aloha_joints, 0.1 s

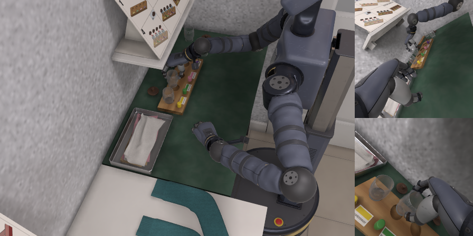R joints 28 19 -42 106 9 -74 34, 561 -55 98, 17 4 -98, 95 24 18, 45, tips 15 15 124, 24 75 125, 6 75 125, -10 43 56, -22 41 51. L joints 80 111 -116 138 128 -19 -74, 299 269 157, 21 -27 -94, -57 74 -35, 40, tips 15 -19 124, 21 -74 125, 4 -74 126, -13 -75 122, -28 -77 110. Torso joints 757. Base. Camera 67 1087 1372, 24 -57 -79, -94 -33 -5
[1.397, 1.943, -2.030, 2.408, 2.242, -0.337, -1.297, 0.42, 0.015, -0.019, 0.124, 0.021, -0.074, 0.125, 0.004, -0.074, 0.126, -0.013, -0.075, 0.122, -0.028, -0.077, 0.110, 0.496, 0.323, -0.737, 1.853, 0.151, -1.283, 0.589, 0.47, 0.015, 0.015, 0.124, 0.024, 0.075, 0.125, 0.006, 0.075, 0.125, -0.010, 0.043, 0.056, -0.022, 0.041, 0.051, 0.757, 0.000, 0.000, 0.000]

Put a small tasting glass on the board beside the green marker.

[1.397, 1.943, -2.030, 2.407, 2.242, -0.336, -1.298, 0.42, 0.015, -0.020, 0.124, 0.021, -0.074, 0.125, 0.004, -0.074, 0.125, -0.013, -0.075, 0.122, -0.027, -0.076, 0.109, 0.478, 0.323, -0.745, 1.870, 0.134, -1.288, 0.600, 0.32, 0.016, 0.030, 0.122, 0.023, 0.068, 0.124, 0.006, 0.069, 0.123, -0.011, 0.043, 0.056, -0.022, 0.041, 0.051, 0.757, 0.000, 0.000, 0.000]
